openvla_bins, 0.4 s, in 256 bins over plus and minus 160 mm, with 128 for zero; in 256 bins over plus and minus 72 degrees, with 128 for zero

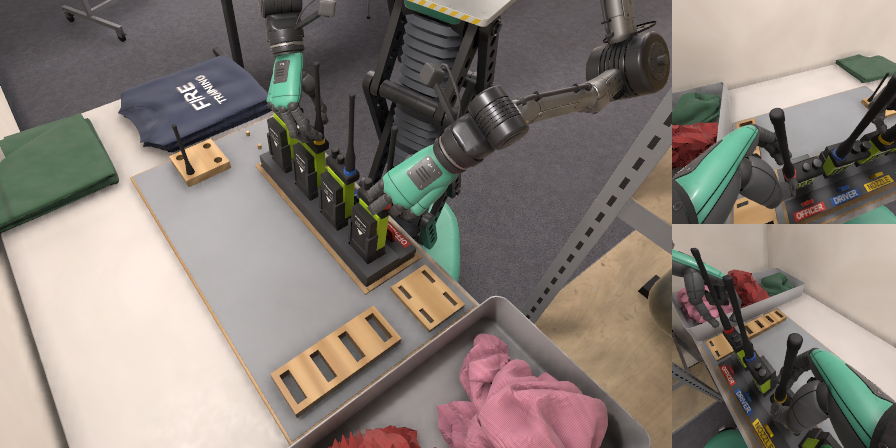R -33 -183 851, 48 57 66, -41 82 -41, 26, tips 14 26 124, 24 67 125, 6 68 125, -10 40 64, -21 38 57. L 86 -51 746, -16 19 97, 78 -57 24, 26, tips 15 -26 124, 24 -68 125, 6 -67 125, -9 -40 64, -21 -39 58. Base. Camera 786, 0 -62 -79

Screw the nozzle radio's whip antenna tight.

128 130 127 128 77 63 49 129 131 128 128 125 128 128 124 128 128 128 130 128 129 130 129 127 129 128 88 77 50 128 125 127 129 131 128 128 132 128 127 128 130 128 128 128 128 128 128
